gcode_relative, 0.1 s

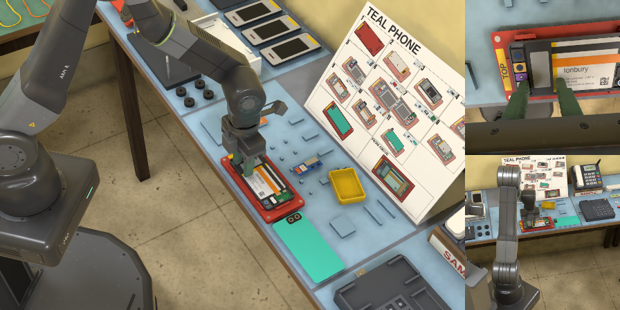R 508 173 32, 1 0 -100, 71 -71 0, 36. Base. Camera 696 -681 1087, -16 63 -76, 97 24 0

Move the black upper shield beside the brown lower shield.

G91 G1 X0.1 Y0.2 Z-0.5 A0.0 B0.0 C0.0 S32.6
